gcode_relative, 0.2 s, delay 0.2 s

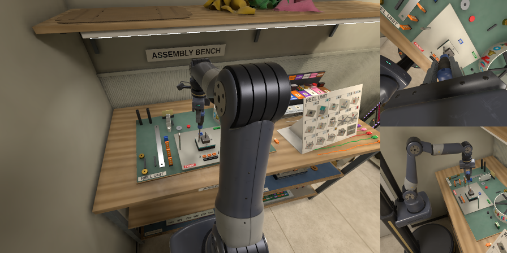R 528 -34 230, 0 -1 -100, 93 -37 0, 31. Base. Camera 21 133 688, 69 -18 -70, -25 -97 0

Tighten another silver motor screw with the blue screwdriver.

G91 G1 X-5.3 Y-0.9 Z-0.3 A-0.2 B-0.4 C23.4 S21.7
